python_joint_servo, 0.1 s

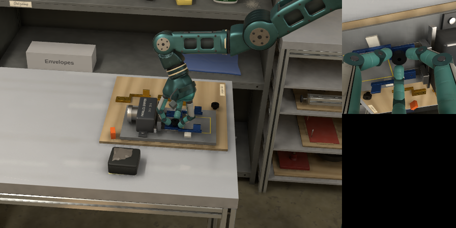R joints -44 45 38 20 -112 36, 407 352 958, 9 2 -100, 98 18 9, 27, tips 0 -22 152, 19 11 152, -19 11 152. Torso joints 845. Base. Camera -679 1230 1925, 65 -51 -56, -60 -80 3
arm.servo_j([-0.765, 0.786, 0.655, 0.346, -1.947, 0.628])
arm.gripper.move(0.027)
arm.move_thumb(0.000, -0.022, 0.152)
arm.move_index(0.019, 0.011, 0.152)
arm.move_middle(-0.019, 0.011, 0.152)
torso.move(0.845)
base.move(0.000, 0.000, 0.000)

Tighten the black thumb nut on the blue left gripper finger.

arm.servo_j([-0.816, 0.854, 0.516, 0.067, -1.977, 0.129])
arm.move_index(0.019, 0.010, 0.151)
